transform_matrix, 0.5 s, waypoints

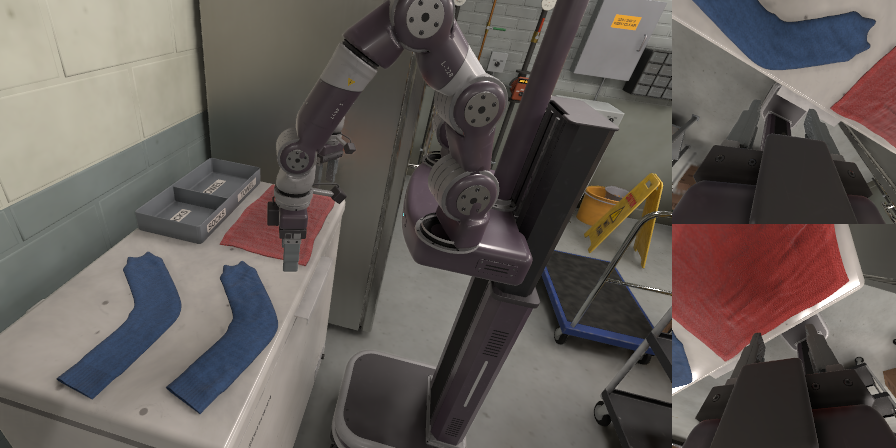R 399 -138 980, 3 5 -100, -41 -91 -6, 60. L 362 282 1015, 2 -3 -100, 37 -93 4, 64. Base. Camera 179 867 1484, 14 -83 -54, -97 -23 10
right matrix: 0.910 -0.415 0.027 0.399 -0.415 -0.908 0.052 -0.138 0.003 -0.059 -0.998 0.980; gripper: 0.060
left matrix: 0.929 0.369 0.022 0.362 0.370 -0.929 -0.031 0.282 0.009 0.037 -0.999 1.015; gripper: 0.064
base: 0.000 0.000 0.000

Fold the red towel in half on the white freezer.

right matrix: 0.764 -0.643 0.061 0.389 -0.646 -0.761 0.068 -0.234 0.003 -0.091 -0.996 0.918; gripper: 0.048
left matrix: 0.812 0.582 0.048 0.369 0.584 -0.809 -0.066 0.180 0.001 0.081 -0.997 0.947; gripper: 0.053
